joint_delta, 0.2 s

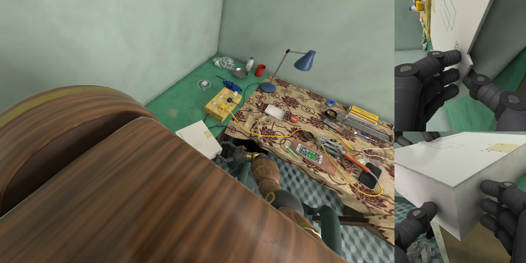R joints 33 -13 17 67 -89 -38, 443 140 760, -36 92 -13, 93 36 0, 49, tips 0 -36 145, 23 31 147, 0 31 147, -23 31 147. L joints -56 15 118 -106 -14 121, 300 317 802, 92 9 -37, -37 -3 -93, 0, tips 0 9 145, 23 -8 146, 0 -8 146, -23 -7 146. Torso joints 788. Camera 104 43 1497, 41 33 -85, 63 -78 0

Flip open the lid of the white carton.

R493499513498498506493t500506499i500499500m500499500r500499500 L498502501502501501500t500483491i500510496m500510496r500509497
